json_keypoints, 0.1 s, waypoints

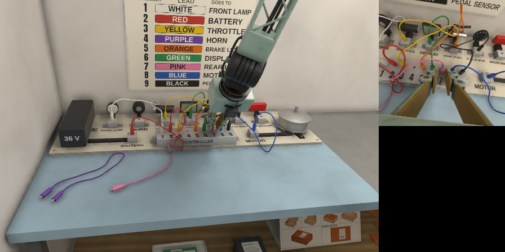R 727 513 939, 58 1 -81, 1 -100 -1, 21. Base. Camera -120 771 1414, 86 -17 -49, -16 -99 6
{"arm": {"points": [657.8, 511.6, 1036.7, 727.3, 533.1, 939.1, 727.5, 492.4, 938.8]}, "base": [0.0, 0.0, 0.000]}

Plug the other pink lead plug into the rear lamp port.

{"arm": {"points": [647.1, 514.3, 1051.6, 715.4, 538.3, 953.0, 715.8, 491.7, 953.0]}, "base": [-0.1, 0.2, 0.000]}
